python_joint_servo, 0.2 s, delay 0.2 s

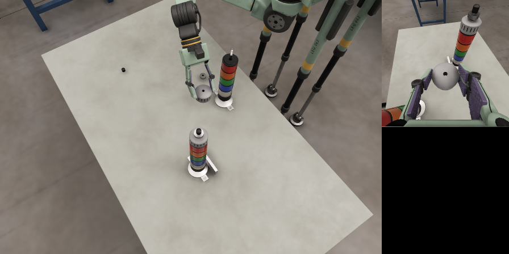R joints 63 95 -67 115 -59 66 -22, 676 123 285, 16 69 -71, 97 -23 0, 56. Torso joints 613. Base. Camera 1010 578 1117, -24 -38 -89, -84 55 -1
arm.servo_j([1.104, 1.661, -1.170, 2.010, -1.025, 1.158, -0.391])
arm.gripper.move(0.056)
torso.move(0.613)
base.move(0.000, 0.000, 0.000)

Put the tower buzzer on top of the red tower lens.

arm.servo_j([1.179, 1.657, -0.978, 2.096, -0.815, 1.319, -0.451])
arm.gripper.move(0.049)
